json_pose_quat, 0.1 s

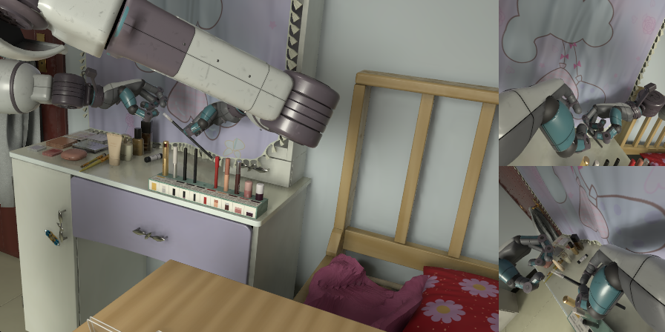R 674 -33 149, -59 53 -61, 77 59 -23, 0, tips 25 47 133, 27 68 135, 9 56 79. L 647 29 209, 36 -80 -49, -92 -21 -33, 13, tips 24 -35 134, 26 -82 136, 9 -54 93. Base. Camera -440 -879 551, 82 46 -33, 51 -86 8
{"right": {"position": [0.674, -0.033, 0.149], "rotation": [0.432, -0.443, -0.780, -0.097], "gripper": 0.000, "thumb": [0.025, 0.047, 0.133], "index": [0.027, 0.068, 0.135], "middle": [0.009, 0.056, 0.079]}, "left": {"position": [0.647, 0.029, 0.209], "rotation": [0.190, 0.621, -0.598, 0.469], "gripper": 0.013, "thumb": [0.024, -0.035, 0.134], "index": [0.026, -0.082, 0.136], "middle": [0.009, -0.054, 0.093]}, "base": [0.000, 0.000, 0.000]}

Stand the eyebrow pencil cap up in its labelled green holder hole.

{"right": {"thumb": [0.026, 0.054, 0.130], "index": [0.029, 0.059, 0.130], "middle": [0.009, 0.055, 0.080]}, "left": {"position": [0.649, 0.028, 0.205], "rotation": [0.194, 0.617, -0.599, 0.471]}}
